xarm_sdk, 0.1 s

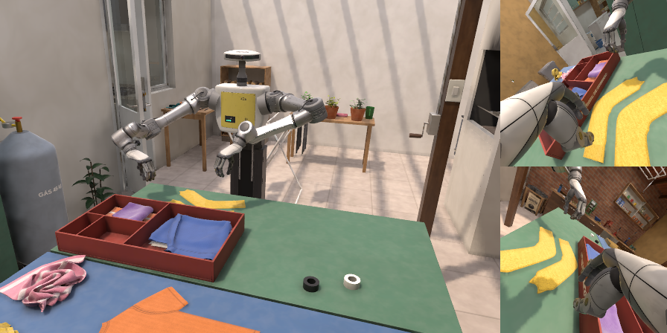R 717 -249 951, 6 20 -98, 25 95 21, 33, tips 15 26 134, 25 75 135, 6 76 135, -12 76 132. L 621 110 990, 9 -6 -99, -85 52 -11, 34, tips 14 -26 134, 25 -76 135, 7 -76 135, -12 -77 132. Base. Camera 2087 693 1595, -90 -28 -34, -30 95 2
right.set_servo_cartesian([716.8, -249.3, 950.7, 168.0, 0.3, 165.1])
right.set_gripper_position(273)
right.move_thumb(14.5, 26.1, 134.2)
right.move_index(25.1, 75.4, 135.0)
right.move_middle(6.5, 75.7, 135.1)
right.move_ring(-11.8, 76.2, 131.8)
left.set_servo_cartesian([621.0, 109.7, 989.7, -173.8, 0.0, -121.6])
left.set_gripper_position(280)
left.move_thumb(14.5, -25.7, 134.0)
left.move_index(24.7, -76.0, 135.3)
left.move_middle(6.6, -76.2, 135.4)
left.move_ring(-11.8, -76.8, 131.7)
base.move(0.0, 0.0, 0.0)

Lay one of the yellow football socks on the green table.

right.set_servo_cartesian([718.9, -249.8, 948.6, 167.9, 0.1, 165.2])
right.set_gripper_position(275)
right.move_thumb(14.9, 26.2, 134.2)
right.move_index(25.0, 74.7, 134.9)
right.move_middle(6.4, 74.9, 135.0)
right.move_ring(-11.8, 75.8, 131.7)
left.set_servo_cartesian([623.1, 109.0, 988.0, -174.1, 0.0, -121.6])
left.set_gripper_position(284)
left.move_thumb(14.8, -25.9, 134.1)
left.move_index(24.7, -75.9, 135.3)
left.move_middle(6.6, -75.6, 135.3)
left.move_ring(-11.8, -76.2, 131.6)
base.move(-11.8, 4.6, 0.0)
